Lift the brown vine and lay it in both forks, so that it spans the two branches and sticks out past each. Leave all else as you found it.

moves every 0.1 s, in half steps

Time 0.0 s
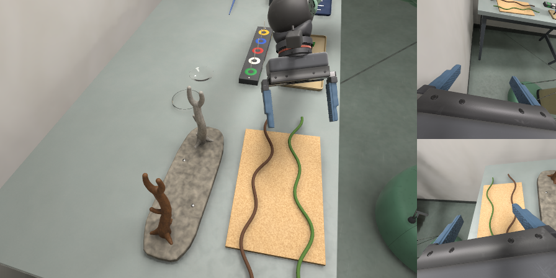C549 R539607352507565424400505496110e594578506 L674604225432566531543502590110e812639230

R503496501500500500460 L503498501
R492502498504504499460
R474512493512510499460
R457524490519516499460
R445534486523522499460
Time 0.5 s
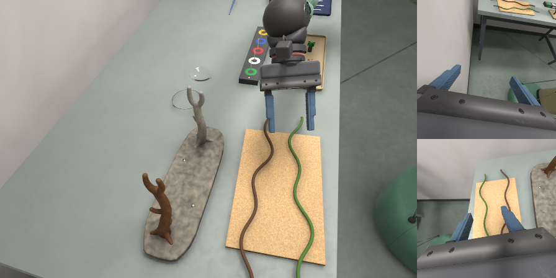C549 R532611350501572431400506504053e591574502 L674604225432567531543502590110e812639230

R442540486526524499475
R445546486526524499500
R452552489526526499500e451478441
R461558488528526498500
R472560490526524499500
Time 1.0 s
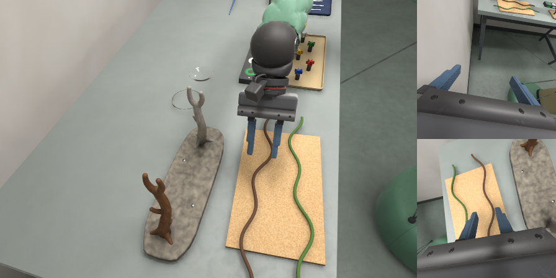C549 R519625346490587451404504527039e581565489 L674604225432567531543502590110e812639230

R483556492522520500500
R489546495517516500500
R495536496513510501500
R497522499507506500500
R500508500
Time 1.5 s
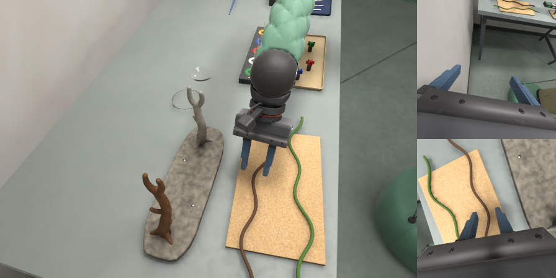C549 R516636345485592463407500538039e575564481 L674604225432567531543502590110e812639230

hold
hold
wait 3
R504494502
R504492502
hold
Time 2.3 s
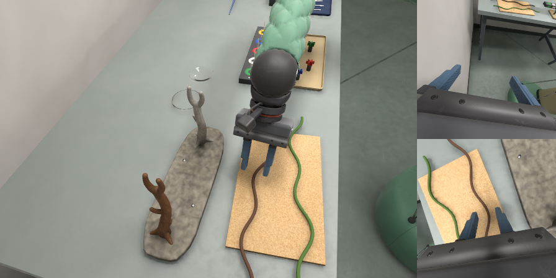C549 R517636345485592463407500538039e575564480 L674604225432567531543502590110e812639230

hold
hold
R503514501
R501530502
R501532502
R501518502
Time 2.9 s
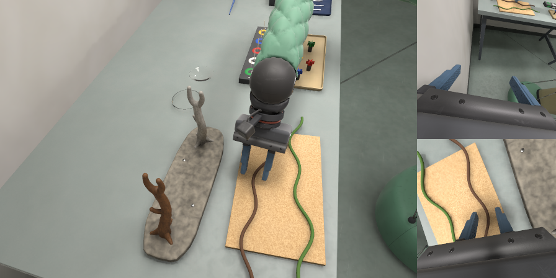C549 R516641345485592463407500538039e574564480 L674604225432567531543502590110e812639230

R503506501
L504496502
hold
hold
R501496502500500500461
hold
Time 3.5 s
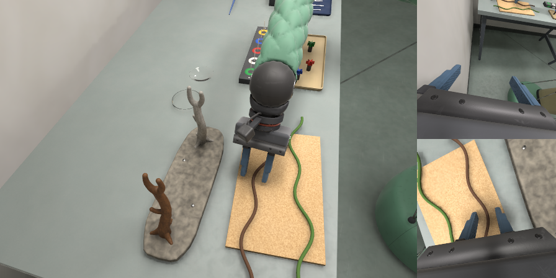C549 R516642345485592463407500538033e574564479 L674604225432567531543502590110e812639230

R504496502
hold
R503496501
hold
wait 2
R501474502
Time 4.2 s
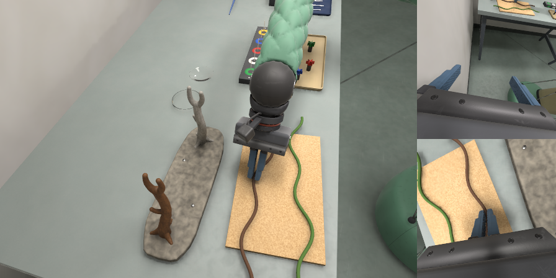C549 R517642345485592463407500538006e574564479 L674604225432567531543502590110e812639230

R498448501e496506498
R492422503e496508498
R487410502499498503500e495508496
R477400501499496503500e489514491
R468394502501494502500
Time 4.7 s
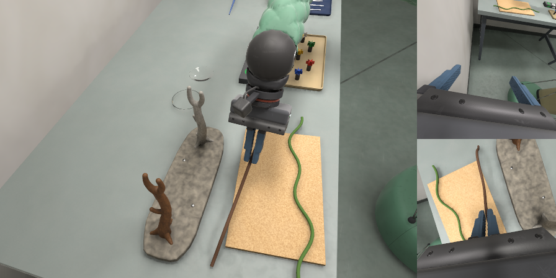C549 R513624345485591463407499536006e575565481 L674604225432567531543502590110e812639230

R458392502501494502500
R451394502501494502500
R446398502499494503500
R442404503499494503500
R435408503501494504500
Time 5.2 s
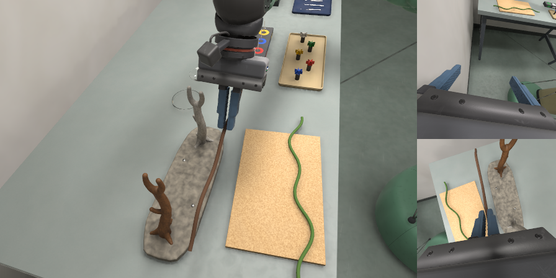C549 R500597345486591462405498531006e570568475 L674604225432567531543502590110e812639230

R429414502502494503500e449548435
R431428501e448556429
R435446503e450558430
R452478504
R466500503
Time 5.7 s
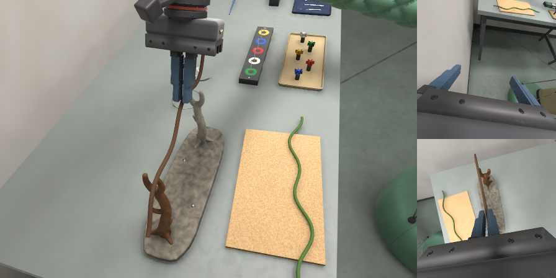C549 R482582346487592462404497528006e560578461 L674604225432567531543502590110e813639230

R485510503499500503500
hold
hold
hold
R503496501
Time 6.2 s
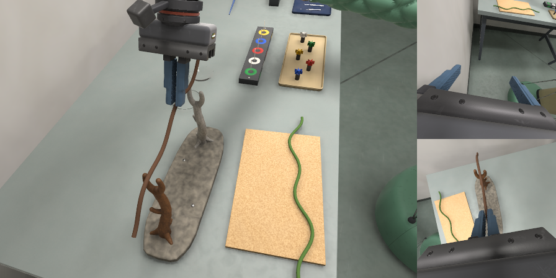C549 R480584346485591462404496528006e560579461 L674604225432567531543502590110e813639230

hold
hold
hold
hold
hold
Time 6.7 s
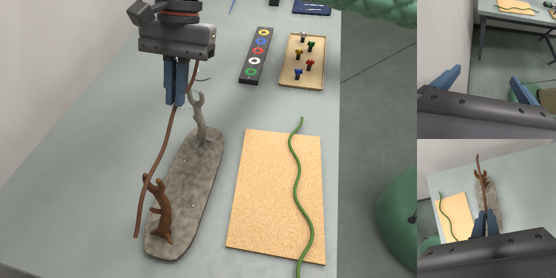C549 R480584345486591462404496528006e559579461 L674604225432567531543502590110e813639230

hold
hold
hold
hold
hold
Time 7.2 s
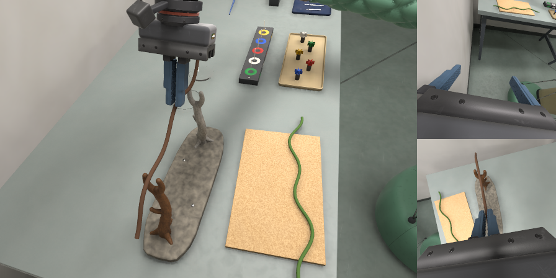C549 R480584345486591462404496528006e559579461 L674604225432567531543502590110e813639230

R503498501
R503508501492500503500
R504522502484500506500
R503532505484502506500
R502538503489502502500
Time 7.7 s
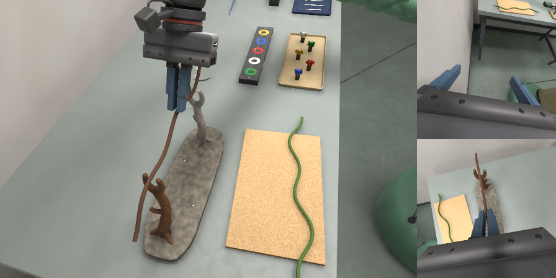C549 R480588346483588456404496529006e564574467 L674604225432567531543502590110e813639230

R500540500496500501500
R502536499
R503526501
R504514502
R504506502
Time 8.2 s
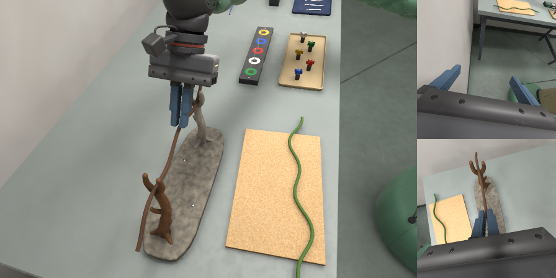C549 R480597345483587454404497529006e565573470 L674604225432567532543502590110e813639230

hold
R502496503
hold
R503496501498500501540
R503496501498500501540
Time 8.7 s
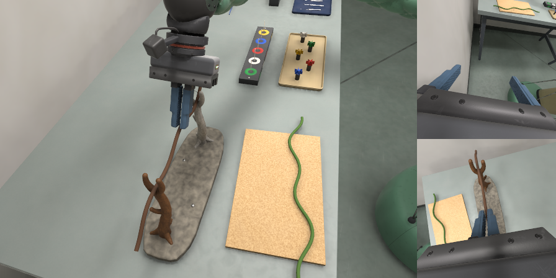C549 R480598345483587454404496529006e566573470 L674604225432567531543502590110e813639230

R504496502500500500540
R504496502500500500540
R503496501500500500524
hold
hold
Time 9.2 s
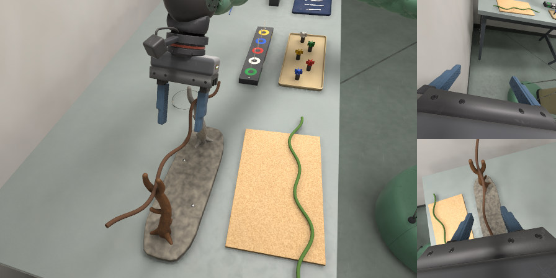C549 R480598345483587454404497529061e566573470 L674604225432567531543502590110e813639230

hold
R504492502
R504476507
R505456511
R508434516
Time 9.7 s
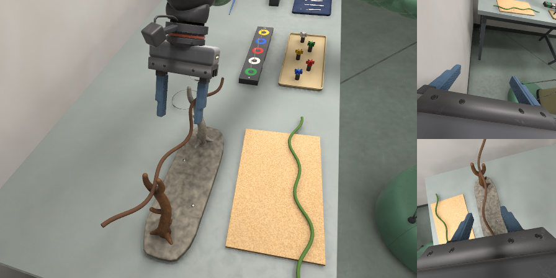C549 R480593347483587454404497529061e566572470 L674604225432567531543502590110e813639230

R512420521
R512406525e490510485
R512404525
R511414524
R511432519
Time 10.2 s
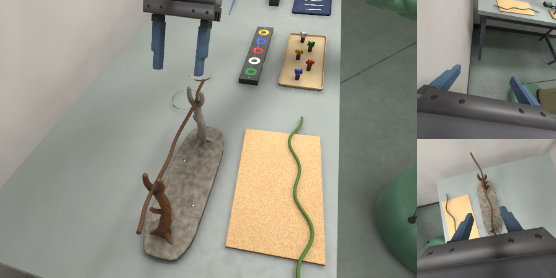C549 R482572352483587453404497529061e565572470 L674604225432567531543502590110e813639230

R508460512
hold
hold
R504496502
hold
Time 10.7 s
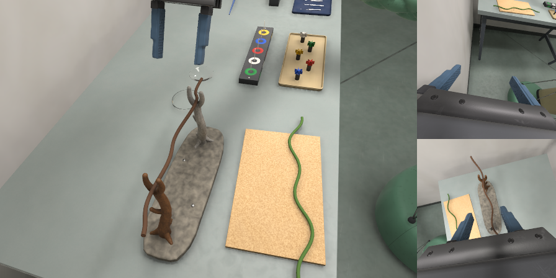C549 R483568354483587454404497529061e565572469 L674604225432567531543502590110e813639230

hold
hold
R506494501
hold
hold
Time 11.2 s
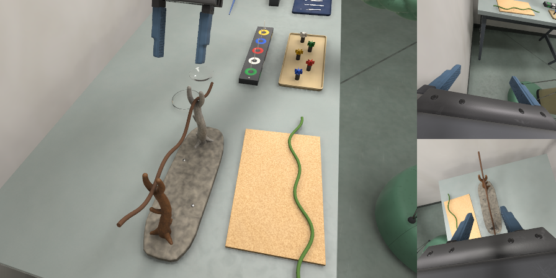C549 R483567354483587454404497529061e565572469 L674604225432567531543502590110e813639230

hold
hold
hold
hold
hold
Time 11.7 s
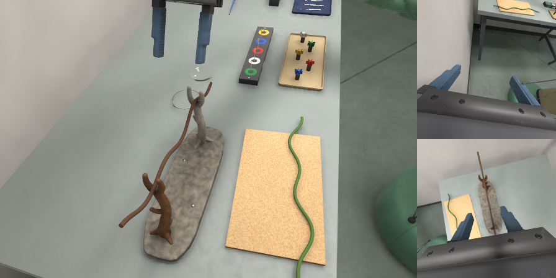C549 R483567354483587454404497529061e565572469 L674604225432567531543502590110e813639230

hold
hold
hold
hold
hold
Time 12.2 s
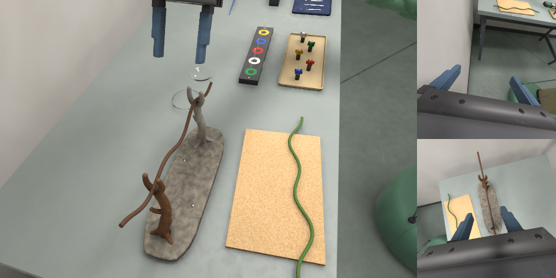C549 R483567354483587454404497529061e565572469 L674604225432567531543502590110e813639230

done
